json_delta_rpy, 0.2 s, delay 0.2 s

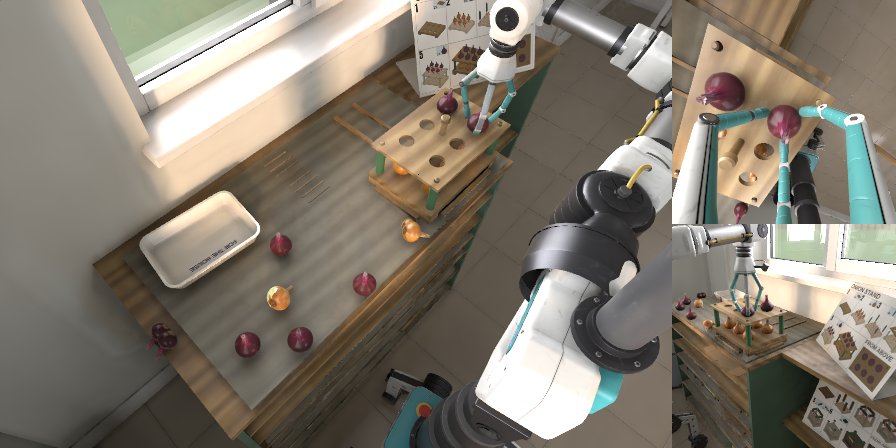R 315 -585 174, 0 0 -100, -98 22 0, 52, tips 0 -32 199, 29 17 200, -29 17 199. Base. Camera 136 308 969, 32 -46 -83, -83 -56 -1

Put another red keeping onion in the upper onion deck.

{"arm": {"position": {"x": 1.1, "y": 6.7, "z": 17.9}, "grip": 0.43, "thumb": {"thumb_x": 0.0, "thumb_y": -9.1, "thumb_z": 0.1}, "index": {"index_x": 6.8, "index_y": 3.6, "index_z": 0.0}, "middle": {"middle_x": -6.6, "middle_y": 3.7, "middle_z": 0.0}}}
